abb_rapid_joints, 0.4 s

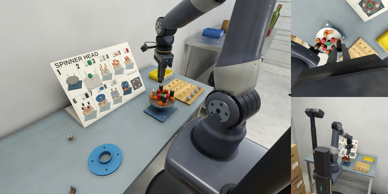R joints 18 16 107 0 57 -74, 383 -105 973, 1 0 -100, 82 -57 1, 18. Torso joints 492. Base. Camera 43 424 1314, 51 -62 -60, -76 -65 3
MoveAbsJ [18.2,16.3,106.7,0.1,56.6,-73.6], vmax, fine, tool0;
g_MoveTo 18.4;
Set_torso [492.1];
Set_base [0.0,0.0,0.0];

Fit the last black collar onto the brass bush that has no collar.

MoveAbsJ [8.7,13.1,110.3,0.5,56.4,-64.3], vmax, fine, tool0;
g_MoveTo 0.0;
Set_base [-0.1,-0.1,0.0];
